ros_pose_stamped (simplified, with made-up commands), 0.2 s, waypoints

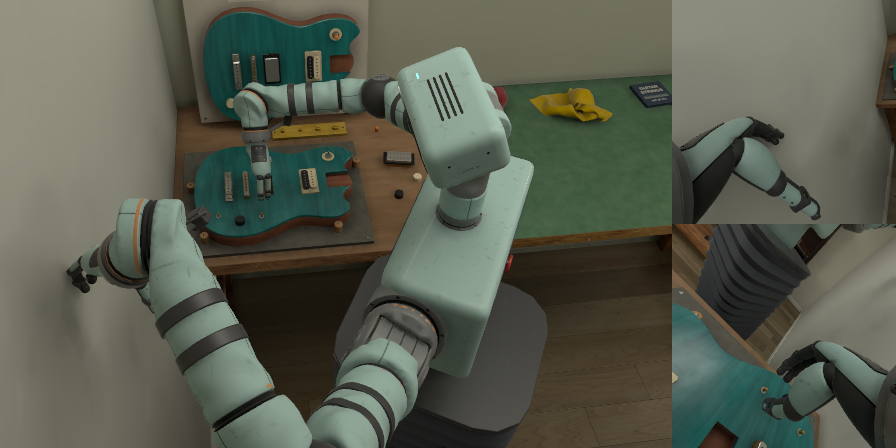R 472 -241 117, 1 0 -100, -48 88 -1, 33, tips 13 16 104, 18 62 106, 3 62 105. L 347 344 544, 0 0 -100, -100 0 0, 81, tips 13 10 103, 18 -89 104, 4 -90 105. Base. Camera -67 665 1223, 24 -60 -76, -92 -39 2
right_pose: {position: {x: 0.4720, y: -0.2411, z: 0.1171}, orientation: {x: -0.245, y: 0.969, z: -0.004, w: 0.005}}
right_gripper: {position: 0.0335}
right_thumb: {thumb_x: 0.0128, thumb_y: 0.0160, thumb_z: 0.1040}
right_index: {index_x: 0.0177, index_y: 0.0623, index_z: 0.1056}
right_middle: {middle_x: 0.0029, middle_y: 0.0618, middle_z: 0.1053}
left_pose: {position: {x: 0.3472, y: 0.3440, z: 0.5439}, orientation: {x: 0.707, y: -0.708, z: 0.001, w: 0.002}}
left_gripper: {position: 0.0806}
left_thumb: {thumb_x: 0.0127, thumb_y: 0.0103, thumb_z: 0.1033}
left_index: {index_x: 0.0178, index_y: -0.0891, index_z: 0.1043}
left_middle: {middle_x: 0.0037, middle_y: -0.0896, middle_z: 0.1055}
base: {forward: 0.0000, left: 0.0000, turn_left: 0.000}

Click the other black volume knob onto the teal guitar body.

right_pose: {position: {x: 0.4415, y: -0.2830, z: 0.1164}, orientation: {x: -0.233, y: 0.972, z: -0.001, w: 0.000}}
right_gripper: {position: 0.0334}
right_thumb: {thumb_x: 0.0126, thumb_y: 0.0161, thumb_z: 0.1040}
right_index: {index_x: 0.0179, index_y: 0.0623, index_z: 0.1055}
right_middle: {middle_x: 0.0029, middle_y: 0.0619, middle_z: 0.1049}
left_pose: {position: {x: 0.3473, y: 0.3431, z: 0.5441}, orientation: {x: 0.707, y: -0.707, z: 0.001, w: 0.002}}
left_middle: {middle_x: 0.0034, middle_y: -0.0896, middle_z: 0.1052}
base: {forward: 0.0002, left: 0.0000, turn_left: 0.000}
